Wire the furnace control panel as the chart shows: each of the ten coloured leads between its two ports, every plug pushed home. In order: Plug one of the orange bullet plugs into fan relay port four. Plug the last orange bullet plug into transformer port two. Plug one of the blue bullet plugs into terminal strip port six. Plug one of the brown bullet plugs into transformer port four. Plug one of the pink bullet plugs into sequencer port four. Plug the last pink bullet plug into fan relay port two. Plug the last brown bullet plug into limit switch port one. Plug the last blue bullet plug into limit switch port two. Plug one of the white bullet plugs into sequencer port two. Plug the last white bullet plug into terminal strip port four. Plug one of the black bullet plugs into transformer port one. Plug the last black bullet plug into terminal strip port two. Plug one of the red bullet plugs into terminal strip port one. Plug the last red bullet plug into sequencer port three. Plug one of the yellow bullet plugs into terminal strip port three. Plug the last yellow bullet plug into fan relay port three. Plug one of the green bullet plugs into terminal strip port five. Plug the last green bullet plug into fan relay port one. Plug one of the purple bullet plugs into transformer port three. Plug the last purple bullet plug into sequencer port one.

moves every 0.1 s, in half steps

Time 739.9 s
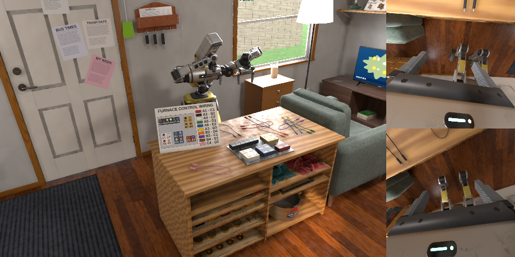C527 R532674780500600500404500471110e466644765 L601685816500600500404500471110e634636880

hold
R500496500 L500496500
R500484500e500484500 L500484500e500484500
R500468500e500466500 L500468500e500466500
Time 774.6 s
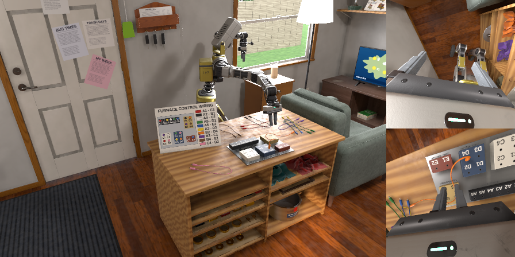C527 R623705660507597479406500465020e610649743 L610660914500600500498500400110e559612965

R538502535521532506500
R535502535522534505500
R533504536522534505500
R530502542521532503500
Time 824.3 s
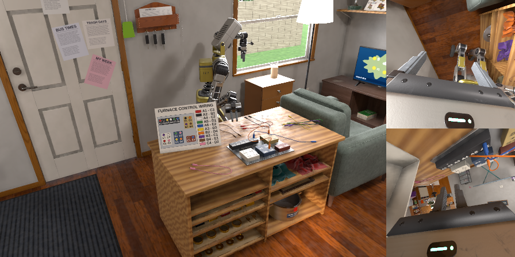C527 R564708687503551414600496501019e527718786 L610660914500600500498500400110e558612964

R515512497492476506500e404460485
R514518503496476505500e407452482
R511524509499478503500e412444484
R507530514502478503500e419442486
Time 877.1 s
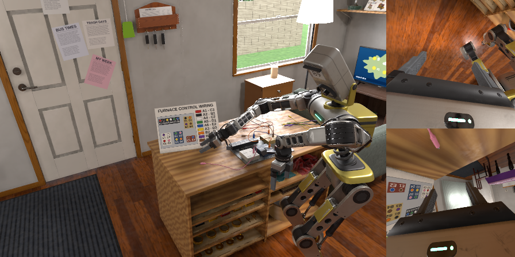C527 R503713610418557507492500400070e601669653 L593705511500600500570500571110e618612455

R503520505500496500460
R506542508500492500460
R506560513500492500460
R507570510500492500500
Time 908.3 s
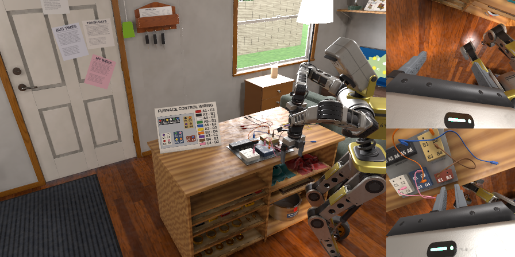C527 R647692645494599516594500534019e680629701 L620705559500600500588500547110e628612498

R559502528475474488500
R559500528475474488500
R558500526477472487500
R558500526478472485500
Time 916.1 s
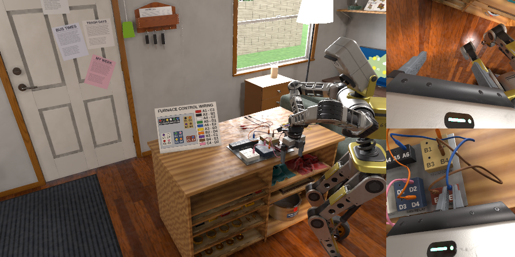C527 R639727649477582553592500540010e660655686 L620705559500600500588500547110e628612498

hold
hold
R500504500
R500510500
R500512500
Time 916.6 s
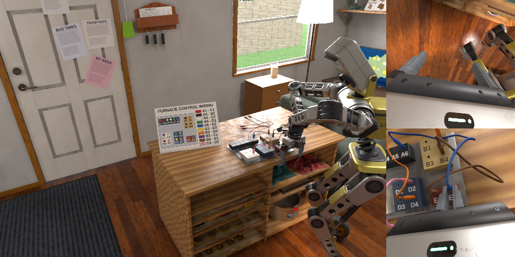C527 R639728649477582553592500540010e660655686 L620705559500600500588500547110e628612498

R500514500
R499518498
R500522500
R500528500
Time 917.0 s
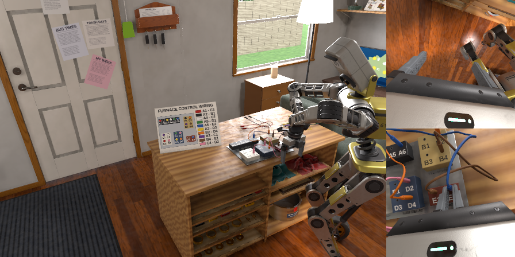C527 R639731649477581554592500540010e660657685 L621705559500600500588500547110e628612498

R500532500
R500526500
hold
R500516500
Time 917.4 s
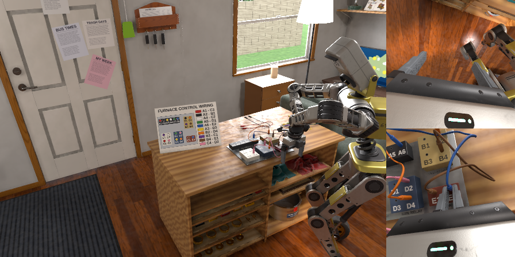C527 R639732649476580555592500540010e659658684 L621705559500600500588500547110e628612499

R500508500
hold
hold
R500500500500500500500
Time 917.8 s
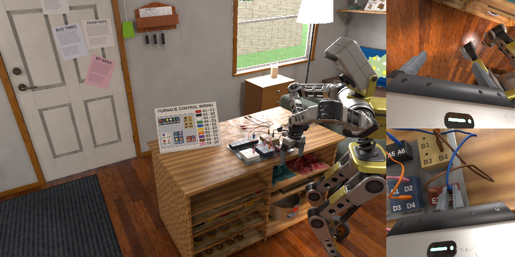C527 R639732649477581554592500540010e659658685 L621705559500600500588500547110e628612498

hold
hold
hold
R500500500500500500514
R500500500500500500509
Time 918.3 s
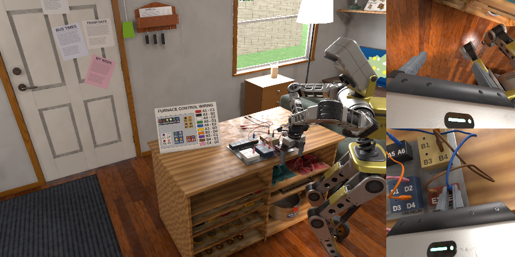C527 R639732649477581554592500540019e659658685 L620705559500600500588500547110e628612498

hold
hold
R500498500
R503472491496500498500
R508438480e493460500
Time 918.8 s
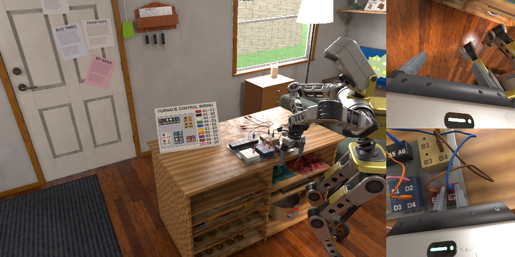C527 R640730648477582553592499540019e659656685 L620705559500600500588500547110e628612498

R511412476e481424486
R511400476e479392476
R510404482497506502500e492386477
R508414487494516506500e506398487
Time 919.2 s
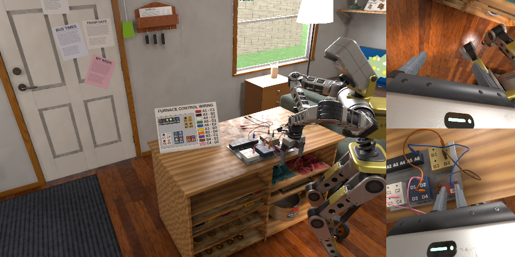C527 R642710644477582552592501539019e656636682 L620705559500600500588500547110e628612498

R504426499489526509500e522426505
R502438511486530512500e536456529
R500452529486532514500e547476546
R498464540486530514500e555484550
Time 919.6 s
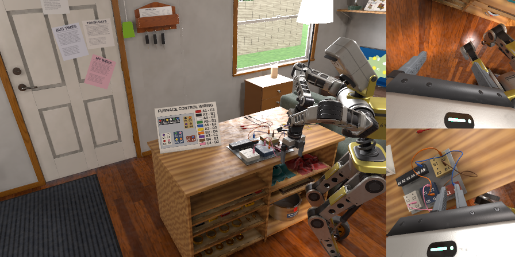C527 R643696646480585549598512518019e663625687 L620705559500600500588500547110e628612498

R498480530491520511500e540490536
R499492513496508505500e517500515
hold
hold
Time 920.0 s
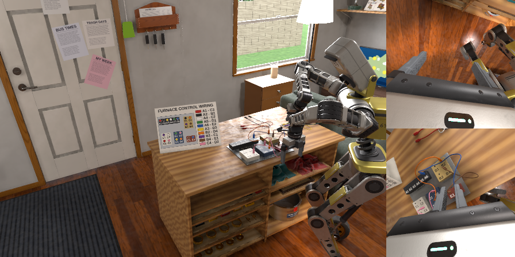C527 R642693650481587546598517509019e669624692 L620705559500600500588500547110e628612498

R498498526494512506500
R497494550488526515500
R499494563486530519500
R497496564486530519500
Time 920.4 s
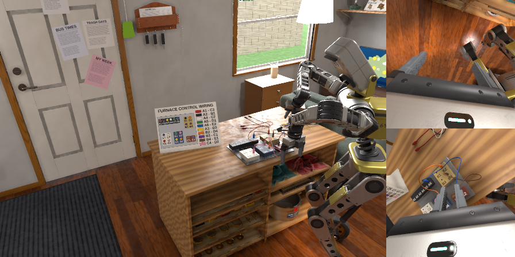C527 R642692657480588543597524496019e679626700 L620705559500600500588500547110e628612498

R496498563486530519500
R496500563487530520500
R494500564488528522500
R494500564487528523500
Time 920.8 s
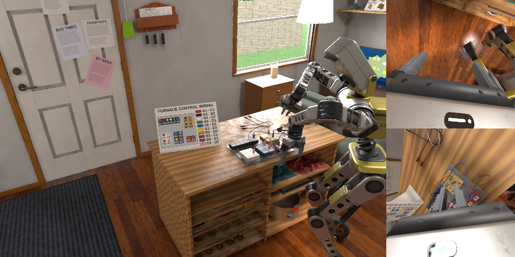C527 R641692672475589539587538469019e696632709 L620705559500600500588500547110e628612498

R497500564485528522500
R498500566487528523500
R495500565487526523500
R495500565487526523500
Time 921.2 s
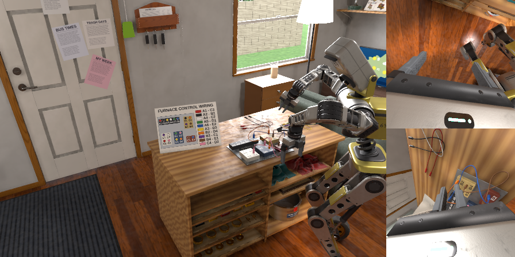C527 R640692685469588535573546450019e713638713 L620705559500600500588500547110e628612498

R495500565488526525500
R496500567488526525500
R496500567486524526500
R496500567486524526500
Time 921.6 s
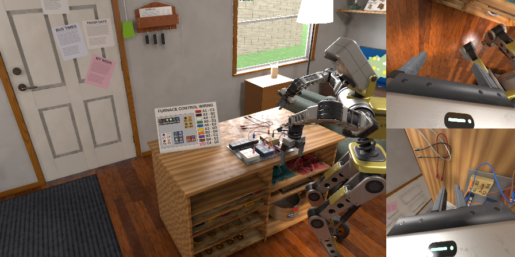C527 R638692701458585533550551431019e727644712 L620705559500600500588500547110e628612498

R496500567488524525500
R495498568488524525500
R495498568486524526500
R496500567487524528500
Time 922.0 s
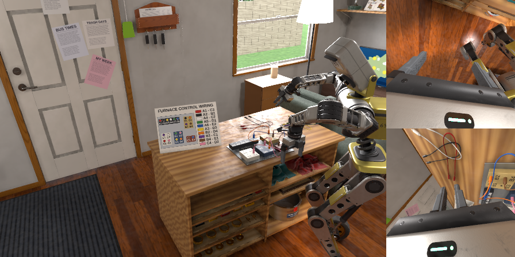C527 R637692716449579532527551418019e737647710 L620705559500600500588500547110e628612498

R496500567487526528500
R495500568486526526500e519514490
R495500568488524525500
R496500570488524525500
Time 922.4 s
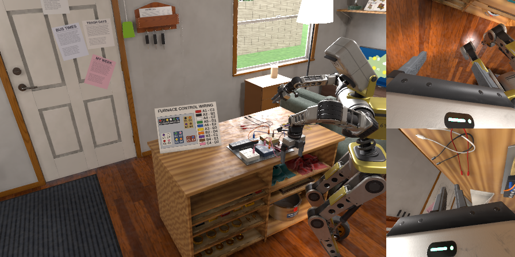C527 R636692729441573535504546411019e741650709 L620705559500600500588500547110e628612498

R498502569488526525500
R496500567488528525500
R496498567487528523500
R495498568488528522500
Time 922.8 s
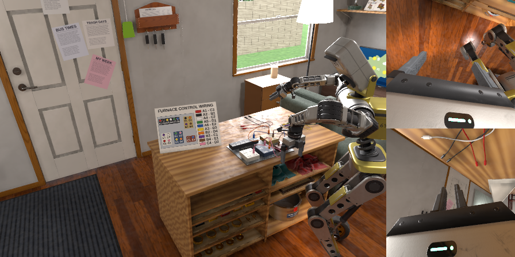C527 R635692745435564541475533409019e741650709 L620705559500600500588500547110e628612498

R495500568490528521500
R495500568490530521500
R498500569490532521500
R496502567490532518500
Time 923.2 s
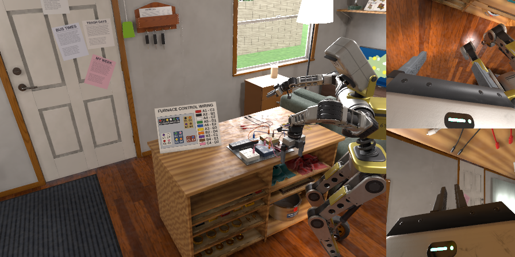C527 R634692760436558550451520415019e737648710 L620705559500600500588500547110e628612498

R496510567491532515500
R496522563491534515500
R498536554493536514500
R498548544492536513500
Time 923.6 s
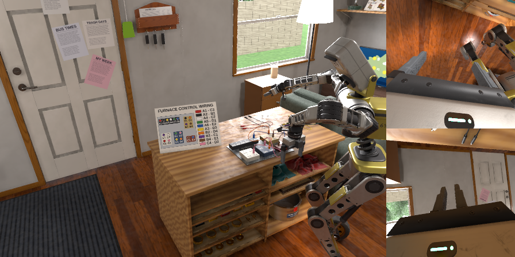C527 R633696774444555562430508429019e728646712 L620705559500600500588500547110e628612498

R498558533492536510500
R500564522494536509538
R499566513494538506500
R499568510495538503500
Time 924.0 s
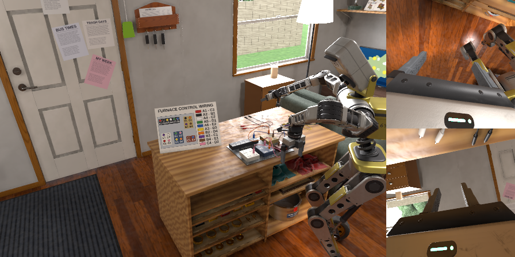C527 R633708779456555571415501447050e715648713 L620705559500600500588500547110e628612498

R498568508497538502500e419518494
R501566509497538499500
R500560507498534497500
R501556502498528497500
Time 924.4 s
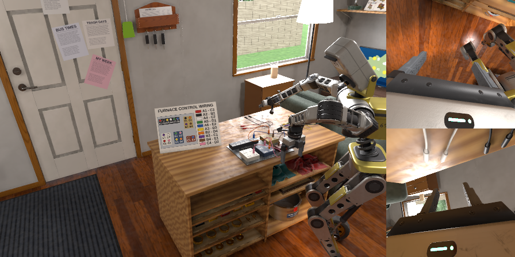C527 R633724781479557580403499475057e698653710 L620705559500600500588500547110e628612498

R500542500
R500526500
R500512500
R499504498500500500500
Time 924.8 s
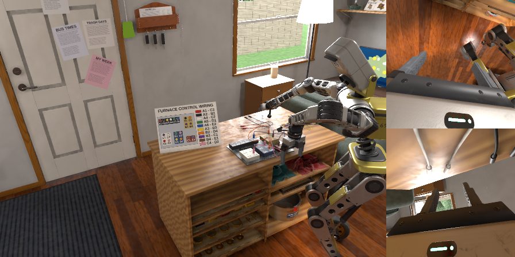C527 R633731781485557581402500481057e693657708 L621705559500600500588500547110e628612498

hold
R500500500
hold
hold
R501508502500508500473
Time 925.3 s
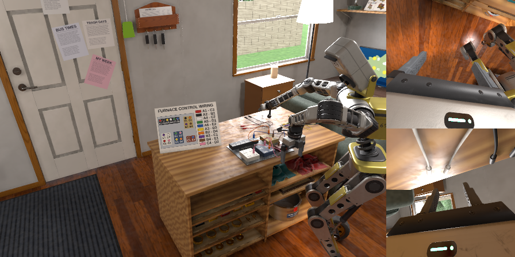C527 R633731781485557581402500482055e692658708 L621705559500600500588500547110e628612498

R501516502500516500500
R499524503500518500500
R499528503500518500500
R501534502500518500500
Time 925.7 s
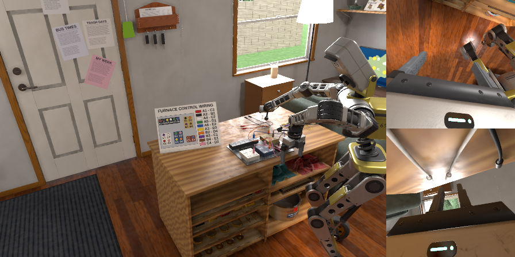C527 R633736782496557582400500496030e685663704 L621705559500600500588500547110e628612498

R501534502500516500500
R501528502500510500500
R500518500
R500510500
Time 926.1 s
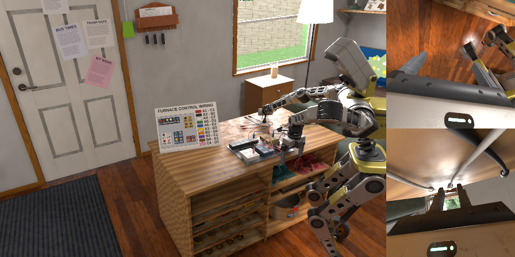C527 R633741782501557582400499502030e679671698 L620705559500600500588500547110e628612498

R500506500
hold
hold
R500500500500500500469
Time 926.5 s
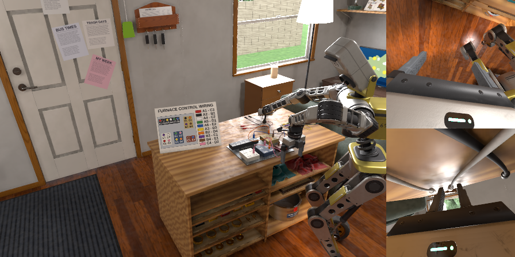C527 R633742782501557582400500502029e678672697 L620705559500600500588500547110e628612498

hold
hold
hold
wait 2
R498476497500496500500
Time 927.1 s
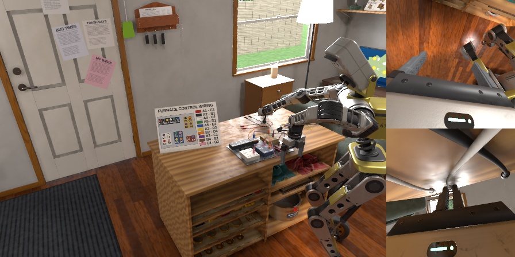C527 R633742782501557582400500502011e678672697 L620705559500600500588500547110e628612498

R499452491499492503500
R503438483499488503500
R501432473501482504500
R499426462501476504500e579428539
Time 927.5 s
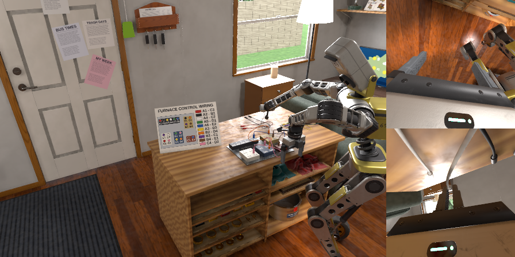C527 R633730778492557582400497492011e690658707 L620705559500600500588500547110e628612498

R501418454501472504500
R501410447502468503500
R499406443502466503500
R497404442503464501500
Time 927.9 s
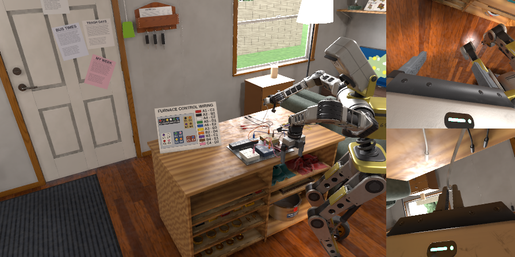C527 R633714769475556579404495473011e711647713 L620705559500600500588500547110e628612499

R497404442503464498500
R499404443505466497500
R500402445505466497500
R498400446506466494500
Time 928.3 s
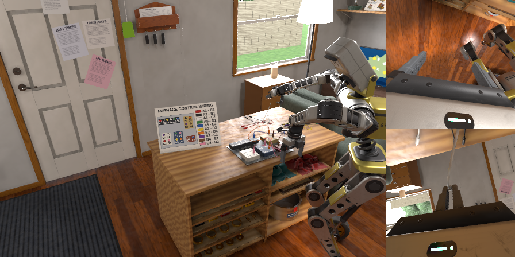C527 R633690754454554570416498447011e729646712 L620705559500600500588500547110e628612498

R499400451506468491500
R498398453505468489500
R499396455505468489500
R500396460507470488500
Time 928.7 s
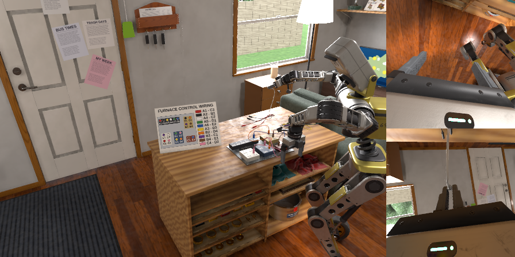C527 R633668744442555560431505428011e736647711 L620705559500600500588500547110e628612498

R498396465507470486500
R496394469508470483500
R500394474508472483500
R500394478510474482500
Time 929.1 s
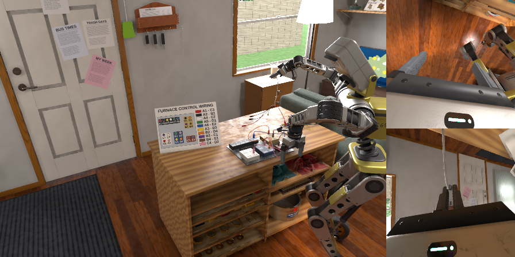C527 R633646737437559550449517416011e733644711 L620705559500600500588500547110e628612498

R500394481508476480500e457456504
R498394482510476479500e451442501
R498390487512476478500
R501392490511478476500
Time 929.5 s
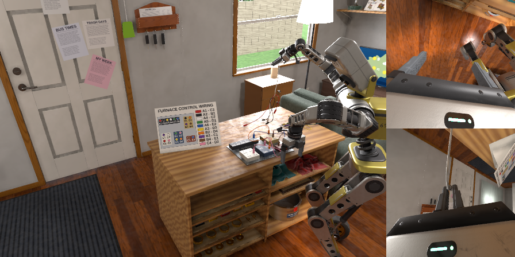C527 R633622733438565543469530410011e723632712 L621705559500600500588500547110e628612498

R500392493511478476500
R501396494512478475500
R514420486514480474500
R530452473513480472500
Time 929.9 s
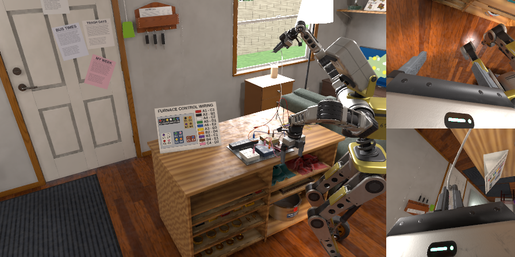C527 R634601731444573539491541409011e711617707 L620705559500600500588500547110e628612498

R528478477510486482500
hold
hold
hold
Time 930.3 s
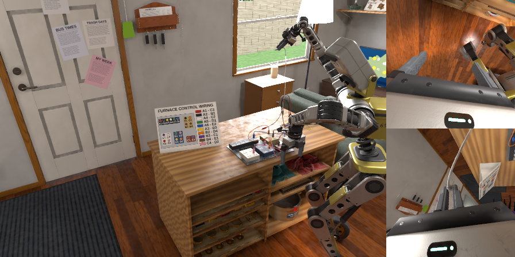C527 R637599728448576539500546411011e710614706 L620705559500600500588500547110e628612498

hold
hold
hold
hold
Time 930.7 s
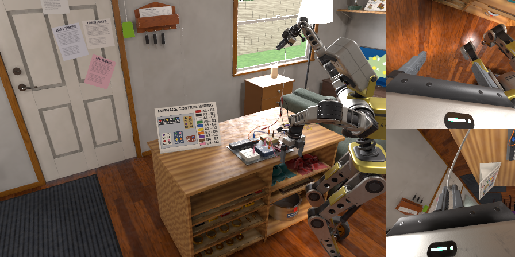C527 R637599728448576539500545411011e710614706 L620705559500600500588500547110e628612498

hold
hold
hold
hold
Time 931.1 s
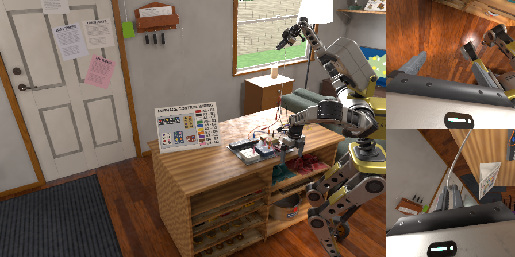C527 R637599728448576539500545411011e710614706 L620705559500600500588500547110e628612498

hold
hold
hold
hold
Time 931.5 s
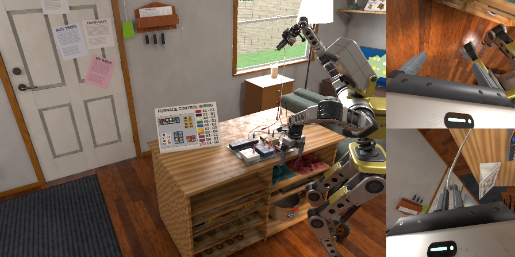C527 R637599728448576539500545411011e710614706 L620705559500600500588500547110e628612498

hold
hold
hold
hold
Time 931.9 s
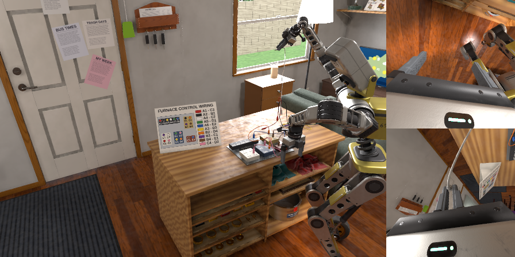C527 R637599728448576539500545411011e710614706 L620705559500600500588500547110e628612498

hold
hold
hold
hold
